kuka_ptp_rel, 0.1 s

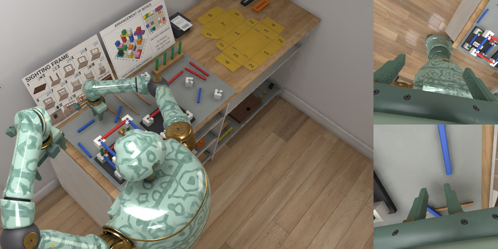R joints 78 49 -82 81 111 -100 -11, 526 -333 84, -1 0 -100, 96 -28 -1, 31. L joints 153 27 -97 88 -94 143 -169, 326 123 556, 0 0 -100, 0 -100 0, 110. Torso joints 377. Base. Camera -213 461 1612, 19 -53 -83, -89 -45 9

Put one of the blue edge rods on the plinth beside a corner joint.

R: PTP_REL {A1 0.02, A2 -3.69, A3 0.19, A4 -4.63, A5 -0.54, A6 0.22, A7 -1.07}
L: PTP_REL {A1 0.01, A2 -0.05, A3 0.03, A4 0.00, A5 0.02, A6 0.00, A7 0.05}
